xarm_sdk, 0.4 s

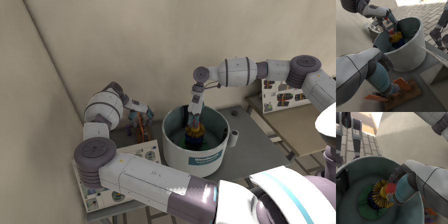R 652 152 288, 1 -2 -100, -76 65 -2, 32, tips 20 30 153, 34 82 155, 9 83 154. L 757 436 261, -1 0 -100, 2 100 0, 58, tips 22 -19 153, 33 -97 155, 9 -97 154. Base. Camera -14 474 1021, 72 -18 -67, -27 -96 -3
right.set_servo_cartesian([652.3, 151.9, 287.7, -178.6, -0.4, -130.7])
right.set_gripper_position(231)
right.move_thumb(20.3, 29.7, 153.2)
right.move_index(34.3, 82.4, 154.6)
right.move_middle(8.5, 82.6, 154.0)
left.set_servo_cartesian([756.8, 436.2, 261.2, 179.8, -0.6, 178.9])
left.set_gripper_position(414)
left.move_thumb(21.7, -19.0, 153.2)
left.move_index(33.2, -97.3, 154.7)
left.move_middle(9.0, -97.5, 154.5)
base.move(0.0, 0.0, 0.0)

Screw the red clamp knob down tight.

right.set_servo_cartesian([652.3, 150.8, 287.8, -179.6, 0.7, -176.4])
right.set_gripper_position(124)
right.move_thumb(23.5, 50.5, 148.2)
right.move_index(32.6, 71.5, 151.7)
right.move_middle(8.2, 74.7, 151.7)
left.set_servo_cartesian([756.8, 436.4, 261.2, 179.7, -0.6, 178.9])
left.move_thumb(21.7, -18.7, 153.2)
left.move_middle(9.0, -97.2, 154.4)
base.move(-0.1, -0.1, 0.0)
